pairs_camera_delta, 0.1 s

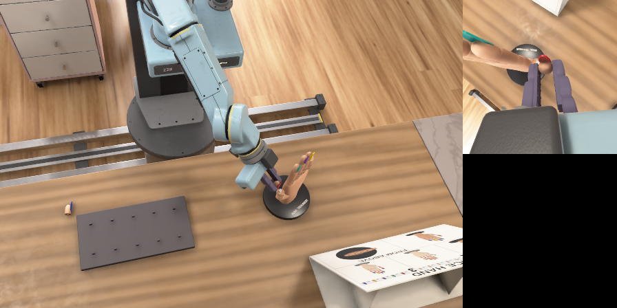R 106 63 1048, 55 68 48, -51 73 -45, 15. Base. Camera 1129, 10 -49 -87

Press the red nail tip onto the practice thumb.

position x=+15 y=+4 z=+2 rotation rx=-2.6 ry=+1.9 rz=-1.3 grip=-14
